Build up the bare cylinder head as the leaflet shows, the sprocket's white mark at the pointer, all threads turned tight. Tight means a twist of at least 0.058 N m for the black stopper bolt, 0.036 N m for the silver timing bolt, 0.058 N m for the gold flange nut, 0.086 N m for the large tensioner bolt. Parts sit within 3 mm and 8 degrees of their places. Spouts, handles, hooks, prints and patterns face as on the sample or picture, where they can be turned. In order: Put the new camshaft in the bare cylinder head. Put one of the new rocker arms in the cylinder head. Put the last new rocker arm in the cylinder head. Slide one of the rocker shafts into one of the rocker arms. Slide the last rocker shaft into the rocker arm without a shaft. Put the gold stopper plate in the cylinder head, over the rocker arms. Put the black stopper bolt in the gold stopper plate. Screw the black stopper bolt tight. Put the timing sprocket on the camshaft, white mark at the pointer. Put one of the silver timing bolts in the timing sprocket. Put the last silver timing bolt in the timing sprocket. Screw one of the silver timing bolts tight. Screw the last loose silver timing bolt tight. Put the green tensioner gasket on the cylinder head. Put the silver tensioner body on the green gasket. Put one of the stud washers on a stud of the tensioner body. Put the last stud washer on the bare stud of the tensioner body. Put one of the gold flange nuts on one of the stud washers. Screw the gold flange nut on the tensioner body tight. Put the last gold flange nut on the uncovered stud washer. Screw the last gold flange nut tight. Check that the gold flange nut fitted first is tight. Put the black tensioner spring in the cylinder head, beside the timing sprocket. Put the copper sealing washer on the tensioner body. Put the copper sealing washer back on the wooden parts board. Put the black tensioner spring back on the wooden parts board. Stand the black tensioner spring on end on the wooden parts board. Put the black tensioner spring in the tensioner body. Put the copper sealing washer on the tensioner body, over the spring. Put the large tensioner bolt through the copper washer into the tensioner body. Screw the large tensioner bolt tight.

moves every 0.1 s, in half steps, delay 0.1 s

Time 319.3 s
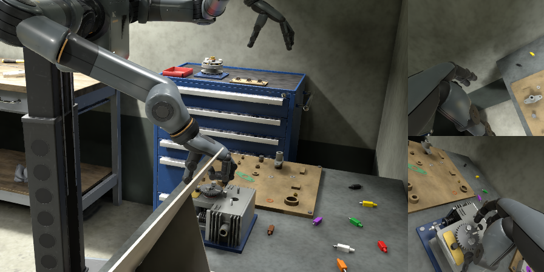C519 R511613476503600501598497520038t517509615i527583616m506544575r487540566e406529483 L555548595500600500400500509096t517513622i529394623m506393625r482393621e502529680

R502498504499474502500
R502498504499474502500
R502496504499476502500
R502496504499476502500
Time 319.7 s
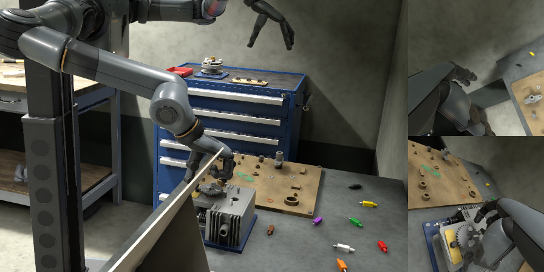C519 R512613477502600501593498538038t517509615i527583616m506544575r487540566e407536482 L555548595500600500400500509096t517513622i529394623m506393625r482393621e502529680

R500498503499480502500
R500498503499486502500
hold
R502500501500498500500
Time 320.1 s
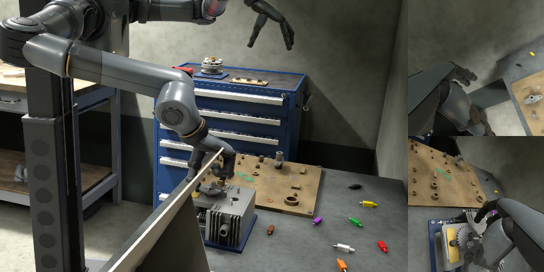C519 R512612477501600500586500551038t517509615i527583616m506544575r487540566e409539483 L555548595500600500400500509096t517513622i529394623m506393625r482393621e502529680

R500500500
hold
hold
R500504500
